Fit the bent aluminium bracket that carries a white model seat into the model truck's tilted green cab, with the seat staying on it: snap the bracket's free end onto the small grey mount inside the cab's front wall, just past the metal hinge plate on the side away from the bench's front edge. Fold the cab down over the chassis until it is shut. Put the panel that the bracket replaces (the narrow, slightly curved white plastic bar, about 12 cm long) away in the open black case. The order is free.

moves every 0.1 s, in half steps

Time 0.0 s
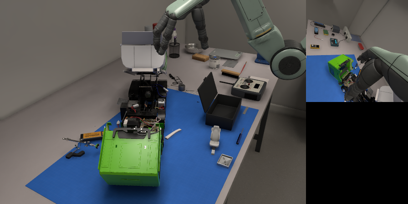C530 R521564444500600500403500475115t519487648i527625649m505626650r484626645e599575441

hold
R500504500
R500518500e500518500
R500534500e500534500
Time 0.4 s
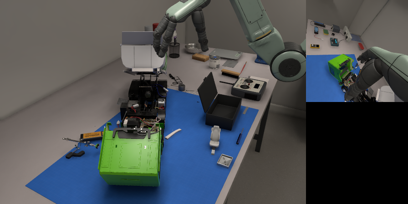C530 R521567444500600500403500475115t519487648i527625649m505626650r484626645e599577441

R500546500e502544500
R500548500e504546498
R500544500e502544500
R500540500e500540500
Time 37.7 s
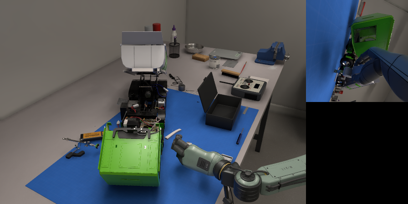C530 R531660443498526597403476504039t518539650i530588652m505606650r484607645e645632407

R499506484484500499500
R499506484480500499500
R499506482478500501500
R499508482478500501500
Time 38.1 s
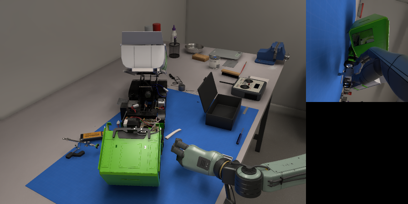C530 R530662439498540592403477508039t518539650i530588652m505606650r484607645e645632407

R499508484478500499500
R499510486478502499500
R499510488478502499500
R499512488478500499500
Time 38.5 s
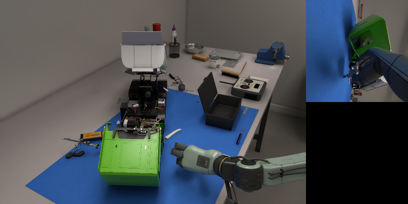C530 R530665435499555584403480512039t518539650i530588652m505606650r484607645e644632407

R499514488480500499500
R499514490480502499500
R496514492480502499500
R498516492482502499500
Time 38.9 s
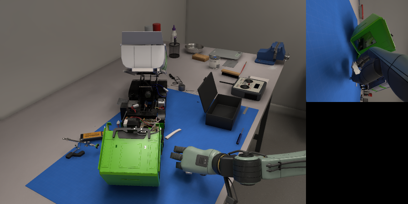C530 R530669433501567574403483516039t518539650i530588652m505606650r484607645e644632407

R498516494482502499500
R498516494482500499500
R498514494484500501500
R500510496
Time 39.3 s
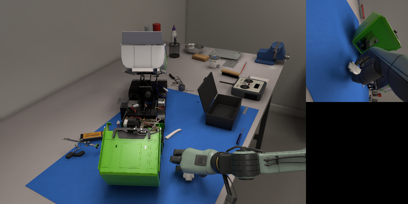C530 R530673431501575566403485519039t518539650i530588652m505606650r484607645e644632408

hold
hold
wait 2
R500502500
hold
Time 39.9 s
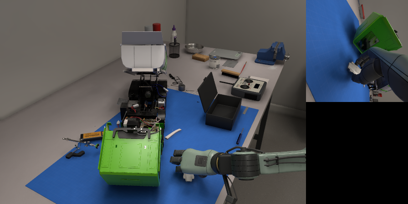C530 R530673431501575566403485519039t518539650i530588652m505606650r484607645e644632408

R500502500
R500502502
hold
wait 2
Rt501500500i500497500
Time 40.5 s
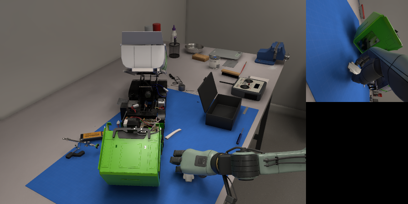C530 R530674431501575566403485519039t518539650i530588652m505606650r484607645e644632408

Rt501500500i500499500
Rt500499500i500501500m500501500r500501500
hold
Rt500499500i500501500m500502500r500502500
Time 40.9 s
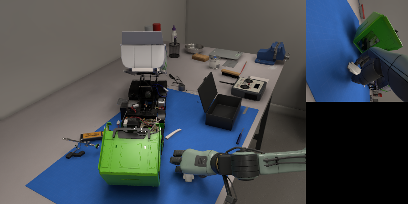C530 R530674431501575566403485519042t518537650i530590652m505606650r484607645e644632408

Ri500501500m500502500r500502500
Rt500495500i500505499m500505500r500505500
Rt501490499i499506499m500508500r500508500
Rt501484499i498506499m500510500r500510500
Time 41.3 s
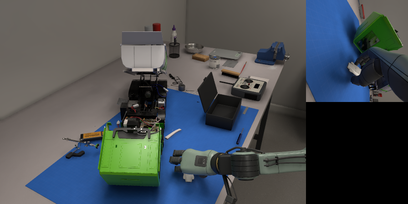C530 R530674431501575566403485519055t518530650i529595651m505613650r484614645e644632408

Rt501483499i498504499m500509500r500508500
Rm500504500r500504500
Ri499500499r500501500
Rm500498500r500498500
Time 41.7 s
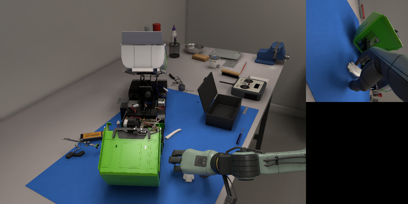C530 R530674431501575566403485519073t519516649i527597650m505618650r484619645e644632408

Rm500497500
Rm500497500r500497500
Rm500497499r500497500
Rm500497499r500497500
Rm500497500r500497500
Rm500498500r500497500
Rm500497500r500497500
Rm500497500r500497500
Rm500497500r500497500
Rm500497500r500497500
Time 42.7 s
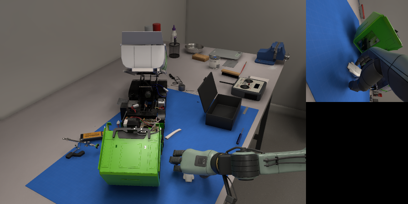C530 R530674431501575566403485519069t519516649i527597650m505610650r484610645e644632408

Rm500497500
Rm500497500r500497500
Rm500497500r500497500
Rr500497500
Rm500497500r500497500
Rm500497500r500497500
Rm500497500r500497500
Rm500497500r500497500
Rm500497500
